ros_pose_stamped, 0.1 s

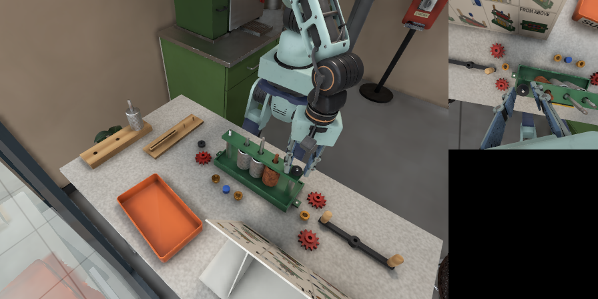R 409 215 159, 1 0 -100, 41 -91 0, 40. Base. Camera 857 280 671, -55 -38 -75, -60 80 2
pose: {position: {x: 0.4091, y: 0.2147, z: 0.1594}, orientation: {x: 0.978, y: 0.208, z: 0.003, w: 0.000}}
gripper: {position: 0.0397}
base: {forward: 0.0000, left: 0.0000, turn_left: 0.000}

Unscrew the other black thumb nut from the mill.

pose: {position: {x: 0.4094, y: 0.2149, z: 0.1596}, orientation: {x: 0.999, y: -0.044, z: 0.002, w: 0.001}}
